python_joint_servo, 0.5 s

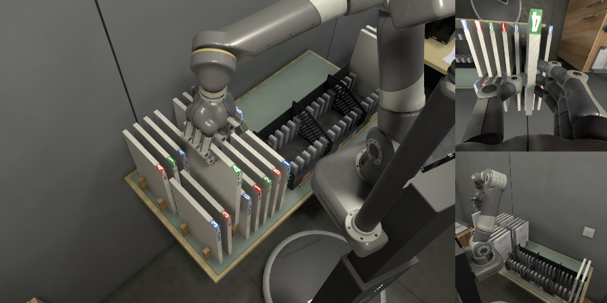R joints 8 23 88 105 -47 84 -46, 253 430 509, -2 8 -100, -30 95 9, 10, tips 0 -17 175, 30 17 178, 0 16 178, -30 16 178. Torso joints 977. Base. Camera -269 612 1261, 53 -23 -82, -42 -91 -2
arm.servo_j([0.131, 0.406, 1.532, 1.831, -0.818, 1.464, -0.796])
arm.gripper.move(0.010)
arm.move_thumb(0.000, -0.017, 0.175)
arm.move_index(0.030, 0.017, 0.178)
arm.move_middle(0.000, 0.016, 0.178)
arm.move_ring(-0.030, 0.016, 0.178)
torso.move(0.977)
base.move(0.000, 0.000, 0.000)

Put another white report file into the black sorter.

arm.servo_j([0.270, 0.326, 1.673, 1.566, -0.879, 1.861, -1.070])
arm.gripper.move(0.000)
arm.move_thumb(0.000, 0.002, 0.166)
arm.move_index(0.030, 0.006, 0.174)
arm.move_middle(0.000, 0.006, 0.174)
arm.move_ring(-0.030, 0.004, 0.173)
